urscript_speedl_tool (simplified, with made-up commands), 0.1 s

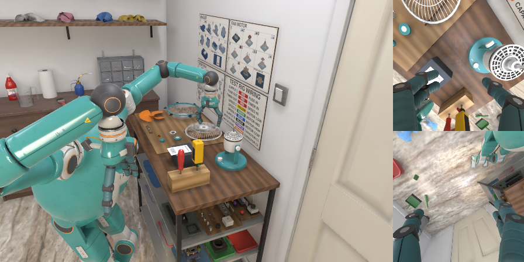R -177 442 554, 2 100 0, 15 0 99, 126, tips 0 -75 146, 12 74 147, -12 74 147. L 83 593 1304, 0 100 2, 93 1 -37, 79, tips 0 53 146, 12 -44 145, -12 -42 144. Base. Camera 821, 1 44 90, 100 -3 0

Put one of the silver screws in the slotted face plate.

right: speedl(in_tool([0.000, 0.000, 0.000, 0.00, 0.00, 0.00]), a=5)
right: rq_move(0)
right: set_thumb([0.000, 0.000, 0.000])
right: set_index([0.000, 0.000, 0.000])
right: set_middle([0.000, 0.000, 0.000])
left: speedl(in_tool([0.034, -0.227, 0.053, 0.00, 0.00, -0.39]), a=5)
left: rq_move(131)
left: set_thumb([0.000, -0.031, -0.010])
left: set_index([0.000, 0.043, -0.045])
left: set_middle([0.000, 0.039, -0.036])
set_base([0.000, 0.000, 0.00])
